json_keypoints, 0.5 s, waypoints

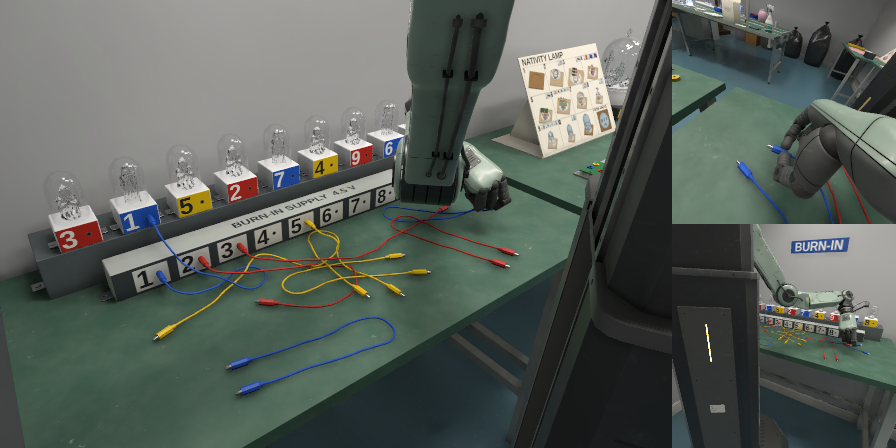R 67 -576 43, -19 -30 -94, -84 54 0, 0, tips 22 43 128, 25 67 130, 8 54 75, -14 52 66. Base. Camera 9 427 554, 34 -79 -51, -92 -39 0
{"arm": {"points": [89.4, -539.7, 154.9, 75.1, -581.1, 42.7, 58.3, -570.3, 42.6], "thumb": [22.3, 43.2, 127.9], "index": [25.3, 67.0, 130.3], "middle": [8.5, 54.4, 74.8], "ring": [-13.5, 51.8, 66.3]}, "base": [0.0, 0.0, 0.000]}

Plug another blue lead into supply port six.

{"arm": {"points": [138.9, -480.2, 177.8, 144.4, -521.7, 64.9, 124.5, -519.5, 64.9], "thumb": [25.3, 60.2, 117.9], "index": [28.4, 50.0, 118.3], "middle": [8.5, 54.3, 75.2], "ring": [-13.5, 51.8, 67.0]}, "base": [0.2, 0.0, 0.000]}
